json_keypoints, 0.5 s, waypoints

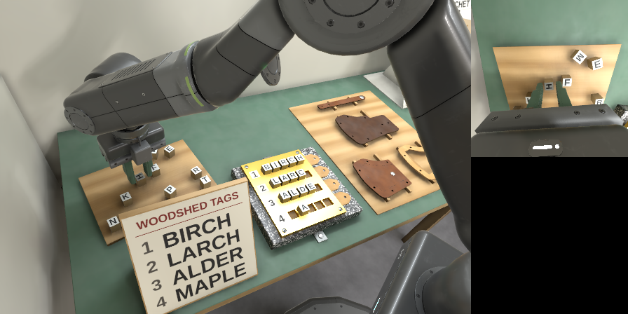R 673 167 40, 0 0 -100, -21 -98 0, 26. Base. Camera 300 381 554, 37 -57 -74, -76 -64 10
{"arm": {"points": [673.4, 167.6, 159.8, 677.8, 189.7, 39.8, 668.4, 145.0, 39.9]}, "base": [0.0, 0.0, 0.000]}

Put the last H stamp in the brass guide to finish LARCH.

{"arm": {"points": [673.3, 167.5, 151.8, 675.2, 177.1, 31.8, 671.1, 157.6, 31.8]}, "base": [-0.1, 0.1, 0.000]}
